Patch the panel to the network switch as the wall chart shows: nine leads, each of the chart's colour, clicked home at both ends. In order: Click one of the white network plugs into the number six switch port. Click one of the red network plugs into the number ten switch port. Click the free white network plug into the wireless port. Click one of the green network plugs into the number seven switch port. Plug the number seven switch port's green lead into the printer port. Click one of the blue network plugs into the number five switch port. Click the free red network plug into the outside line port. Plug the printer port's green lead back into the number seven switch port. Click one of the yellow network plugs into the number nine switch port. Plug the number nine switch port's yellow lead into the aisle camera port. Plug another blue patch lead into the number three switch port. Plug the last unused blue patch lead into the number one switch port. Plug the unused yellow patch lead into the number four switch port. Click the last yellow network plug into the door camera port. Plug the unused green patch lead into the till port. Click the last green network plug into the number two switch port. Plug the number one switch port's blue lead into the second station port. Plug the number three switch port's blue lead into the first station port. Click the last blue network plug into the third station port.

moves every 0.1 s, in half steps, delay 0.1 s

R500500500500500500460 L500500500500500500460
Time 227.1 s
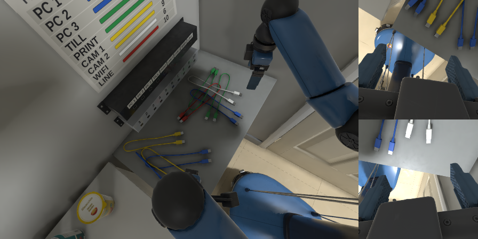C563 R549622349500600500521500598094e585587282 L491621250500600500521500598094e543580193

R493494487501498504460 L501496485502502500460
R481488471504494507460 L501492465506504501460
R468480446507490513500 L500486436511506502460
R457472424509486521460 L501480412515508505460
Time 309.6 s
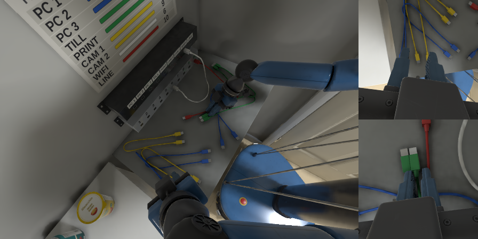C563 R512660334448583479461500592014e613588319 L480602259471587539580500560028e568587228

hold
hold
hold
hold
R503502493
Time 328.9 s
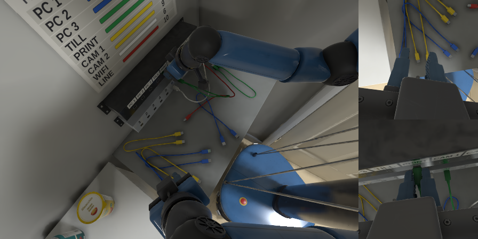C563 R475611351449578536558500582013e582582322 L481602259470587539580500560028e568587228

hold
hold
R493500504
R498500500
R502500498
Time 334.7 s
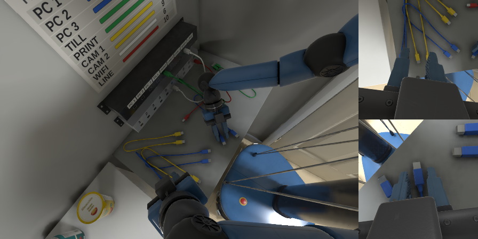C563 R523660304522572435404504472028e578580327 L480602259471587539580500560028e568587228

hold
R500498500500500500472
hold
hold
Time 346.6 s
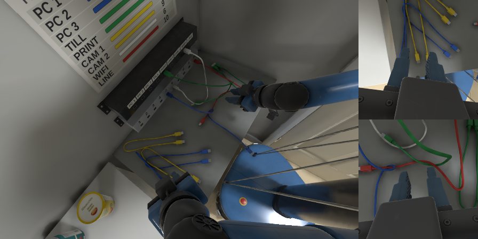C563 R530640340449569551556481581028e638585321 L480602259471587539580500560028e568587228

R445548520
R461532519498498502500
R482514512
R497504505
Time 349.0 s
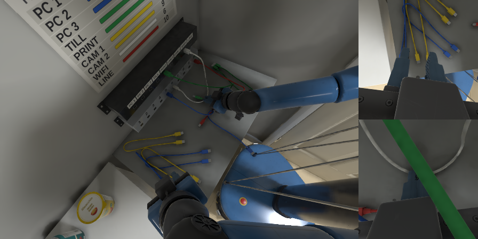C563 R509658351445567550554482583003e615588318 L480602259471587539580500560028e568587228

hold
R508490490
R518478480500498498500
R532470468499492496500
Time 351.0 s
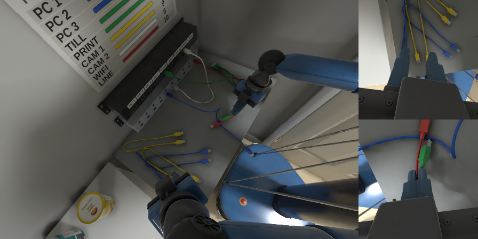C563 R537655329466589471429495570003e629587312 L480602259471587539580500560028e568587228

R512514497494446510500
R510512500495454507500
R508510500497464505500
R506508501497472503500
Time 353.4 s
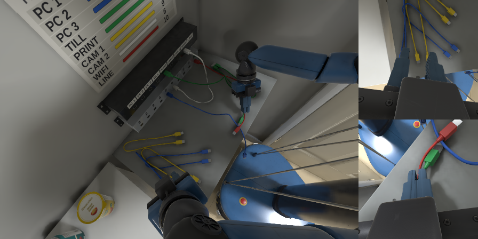C563 R549657332511584447404496473003e609588322 L480602259471587539580500560028e568587228

R508510507503482495500
hold
R500500500502500500500
hold
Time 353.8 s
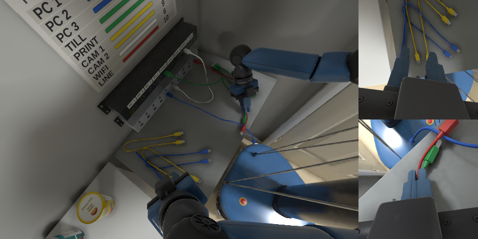C563 R551659333520584450407500462003e605587324 L480602259471587539580500560028e568587228

hold
hold
hold
hold
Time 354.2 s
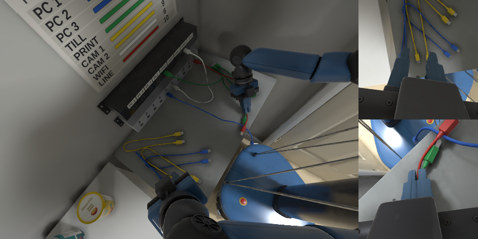C563 R551659333520585451407500463003e605587324 L480602259471587539580500560028e568587228

hold
hold
hold
hold
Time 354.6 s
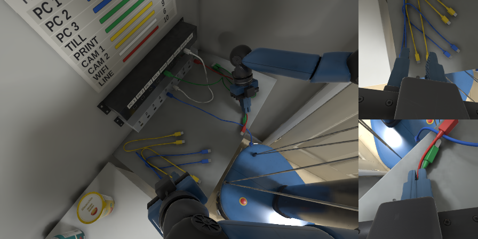C563 R551659333520585451407500463003e606587324 L480602259471587539580500560028e568587228

hold
hold
hold
hold
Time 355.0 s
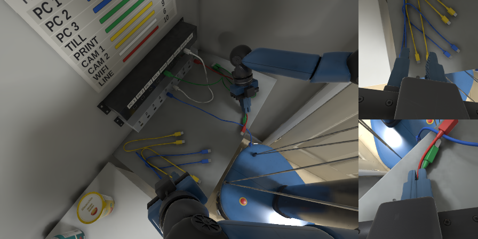C563 R551659333520585451407500463003e606587324 L480602259471587539580500560028e568587228

hold
hold
hold
hold
R496500501500510500500
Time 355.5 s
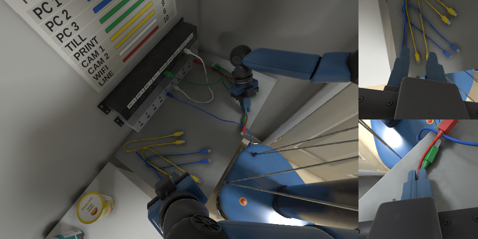C563 R551659333520585451407500463003e606587324 L480602259471587539580500560028e568587228

R492500502502524502500
R486500503504536501500
R480500504504546501500
R475500506502554502500
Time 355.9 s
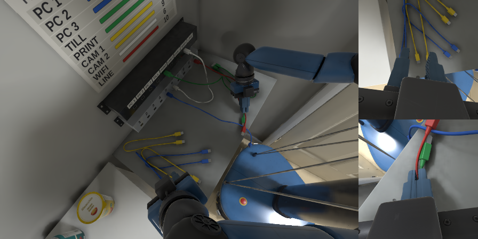C563 R548659334509586449401500483003e608588323 L480602259471587539580500560028e568587228

R473500506500558502500
R473500506500558500500
R473500508500552500500
R479500505498540500500
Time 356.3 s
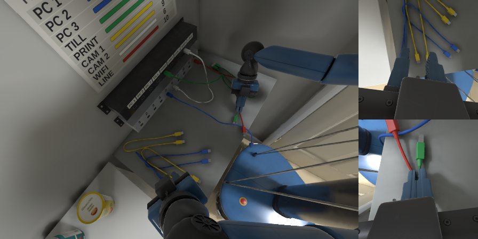C563 R542659335487586451403500526003e612588320 L480602259471587539580500560028e568587228

R484498503498528502500
R493498504500516500500
R498500500
hold
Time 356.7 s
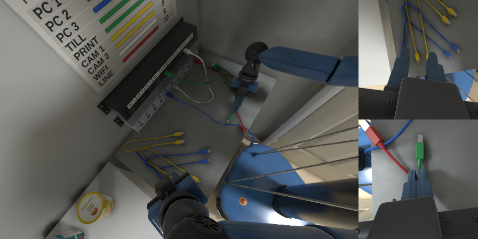C563 R539659336478586453410500543003e615588318 L480602259471587539580500560028e568587228

hold
hold
hold
hold
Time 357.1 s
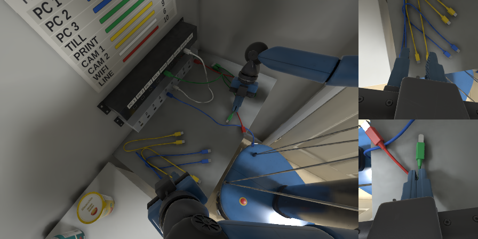C563 R539659335478586453410500543003e615588318 L480602259471587539580500560028e568587228

hold
hold
hold
hold
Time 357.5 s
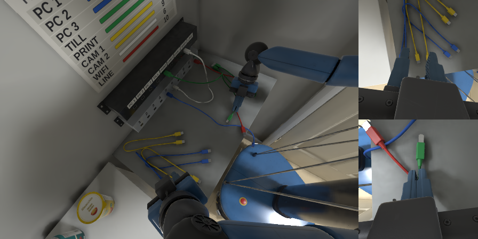C563 R539659335478586453409500543003e615588318 L480602259471587539580500560028e568587228

hold
hold
hold
hold
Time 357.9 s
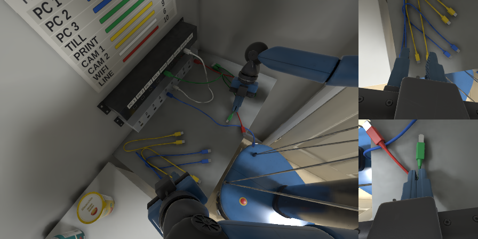C563 R539659335478586453409500542003e615588318 L480602259471587539580500560028e568587228

hold
hold
R500500500500500500513
hold
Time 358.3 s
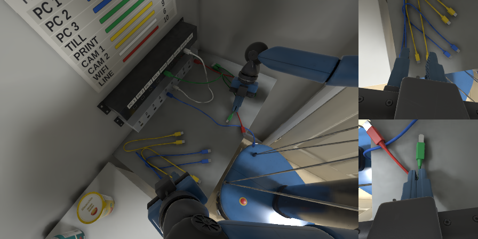C563 R539659335478586453409500542003e615588318 L480602259471587539580500560028e568587228

hold
hold
hold
R502492502
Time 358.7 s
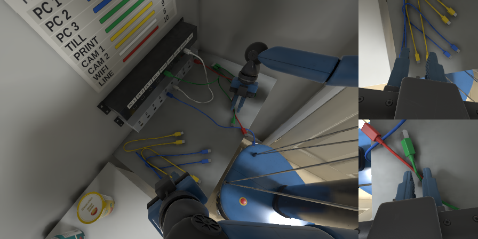C563 R539659335478586453409500542016e615588318 L480602259471587539580500560028e568587228

R505482505
R508470507502496500500
R511458506504492499500
R516452499508488498500
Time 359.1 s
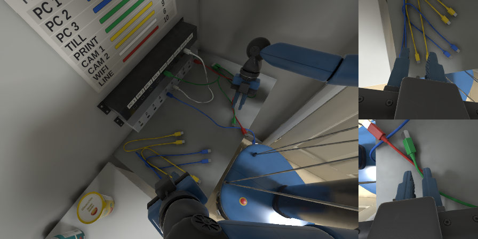C563 R540654337479586454409500541016e616588318 L480602259471587539580500560028e568587228

R520452489509482496500
R521460483509480496500
R515472484509484496500
R510484490505490497500
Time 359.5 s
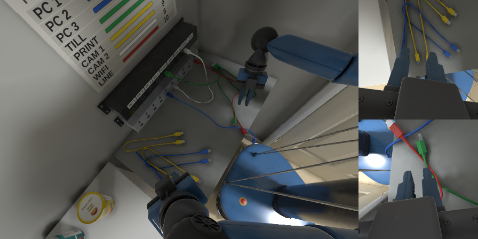C563 R545645334487590458404499529016e619588316 L480602259471587539580500560028e568587228

hold
hold
R498500500500500500507
R493506495499498494500
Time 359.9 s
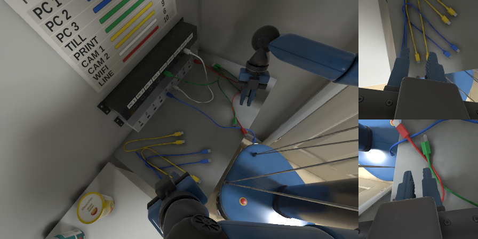C563 R545643333489591459403500526016e620588315 L480602259471587539580500560028e568587228

R488516490497496488500
R480528484496492482500
R473534479497490476500
R473540477496490474500
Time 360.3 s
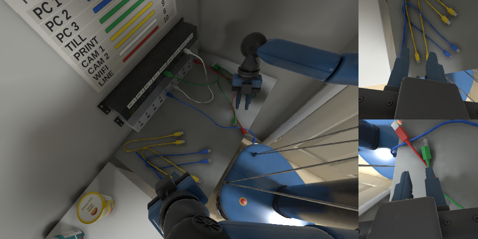C563 R542648331500590457403511522023e614588319 L480602259471587539580500560028e568587228

R476542477498490474500
R483540479500492480500
R490534482501496487500
R497528486501498494500
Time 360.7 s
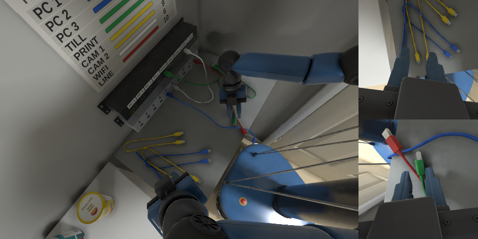C563 R538657326519588457405528515023e600587324 L480602259471588539580500560028e568587228

R500520492499498496500
R501512496
hold
hold
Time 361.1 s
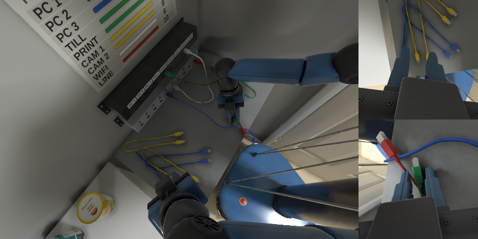C563 R537661324522587457406531514023e596586325 L480602259471587539580500560028e568587228

R500500500500500502477
hold
R500500500500500500500
hold
hold
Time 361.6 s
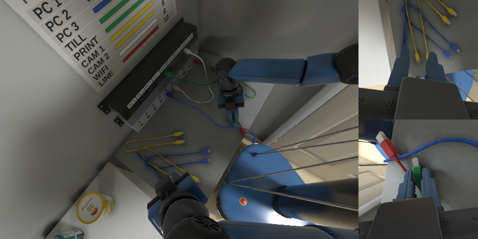C563 R537661324522588457406530514011e597586324 L480602259471587539580500560028e568587228

hold
hold
hold
R502490502500500502500
R506478501503498505500
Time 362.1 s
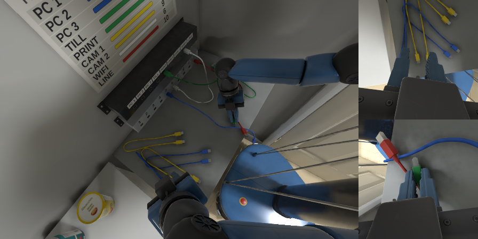C563 R537661324522588457406530514011e597586324 L480602259471587539580500560028e568587228

R517472502506494507500
R530472506508488508500
R543482511510480508500
R552496515511474504500
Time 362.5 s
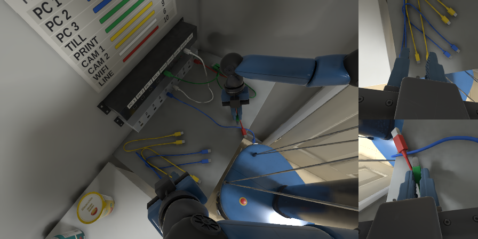C563 R541656325519590462404525511011e604587322 L480602259471587539580500560028e568587228

R551514516512478497500
R540528514513484493500
R525528511511488494500
R514522507507494494500
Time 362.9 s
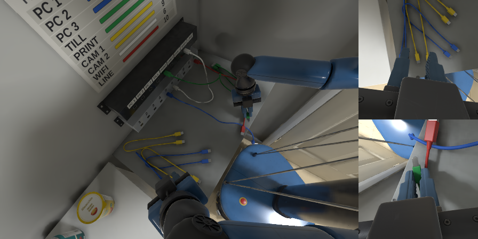C563 R551658328524593473403525497011e611588319 L480602259471587539580500560028e568587228

R507512505
R502504502502500498500
hold
hold
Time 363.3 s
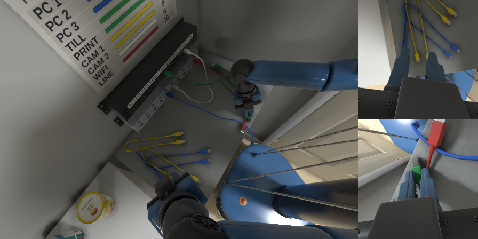C563 R553661329528593477404528495011e611588319 L480602259471587539580500560028e568587228

hold
hold
hold
hold
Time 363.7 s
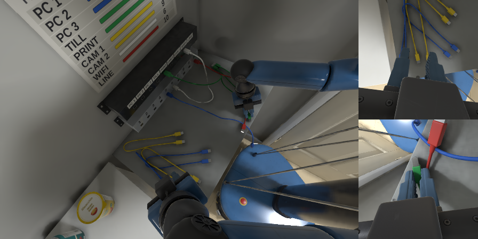C563 R553661329528593477404528495011e611588319 L480602259471587539580500560028e568587228

hold
hold
hold
hold
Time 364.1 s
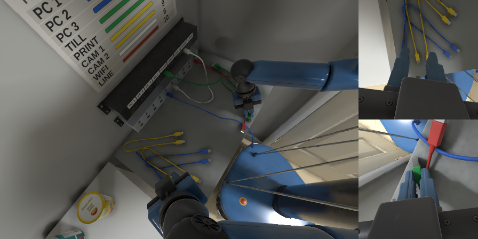C563 R553661329528593477404528495011e611588319 L480602259471587539580500560028e568587228

R500500500500500500510
R500500500500500500509
hold
hold
hold
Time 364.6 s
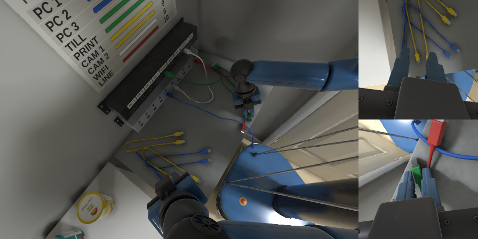C563 R553661329528593477404528495021e611588319 L480602259471587539580500560028e568587228

hold
R500496500500500502500
R496480501501502504500
R491464496502508510500
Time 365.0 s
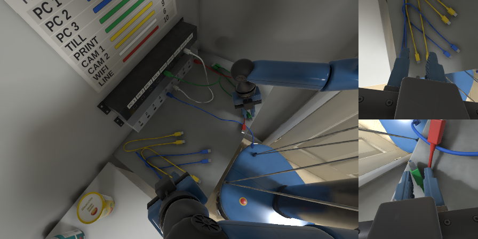C563 R553659329526594477404526496020e612588319 L480602259471587539580500560028e568587228

R488452484503520524500
R488448474503528534500
R492458473501526533500
R495472479499520525500
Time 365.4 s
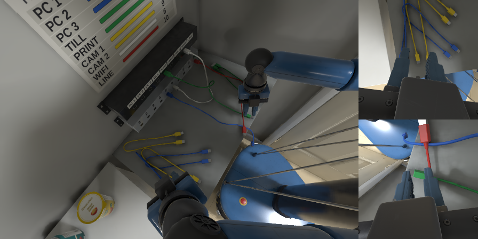C563 R550650326505597477401508511020e621588316 L480602259471587539580500560028e568587228

R497488488499510513500
hold
R498500500
hold
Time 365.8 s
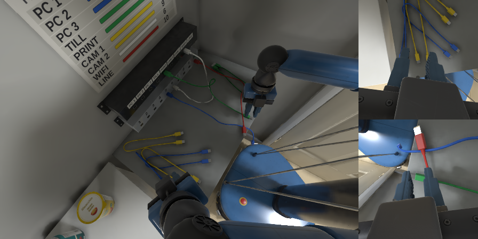C563 R550648324496597476402500518020e629587314 L480602259471587539580500560028e568587228

hold
hold
hold
hold
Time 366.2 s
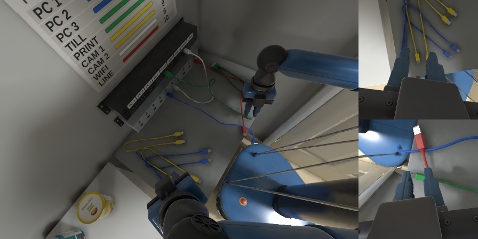C563 R550647324496597476402500518020e628587314 L480602259471587539580500560028e568587228

hold
hold
hold
R500500500500500500508
hold
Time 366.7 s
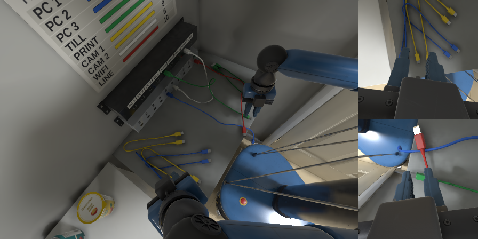C563 R550647324496597476402500518020e628587314 L480602259471587539580500560028e568587228

hold
hold
R500492502
R499472506498498500500
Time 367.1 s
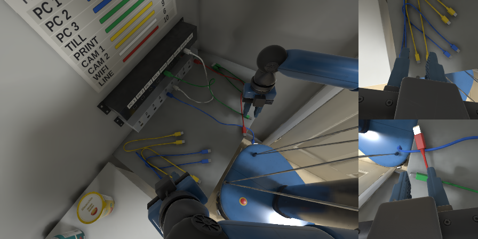C563 R550648324496597476402500518028e628587314 L480602259471587539580500560028e568587228

R495464503494494501500
R481492488484484503500
R472528473478478503500
R478544472486486501500
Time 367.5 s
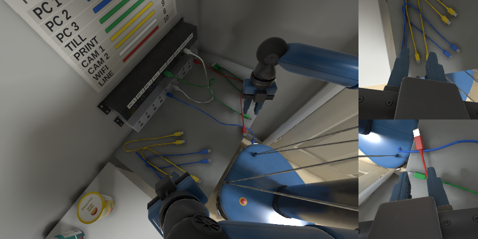C563 R548643323496595470401500512028e625587314 L480602259471587539580500560028e568587228

R491542479494496501500
R500524490
R502506498
hold
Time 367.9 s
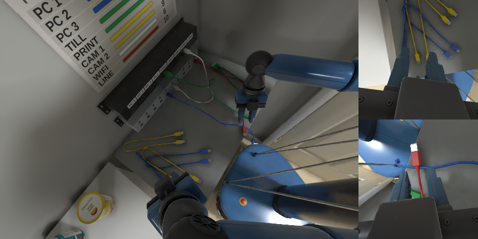C563 R545651319498593463400500505028e622588316 L480603259471588539580500560028e568587228

hold
R500506492507500503493
R500516482511502506500
R501524475514504509500
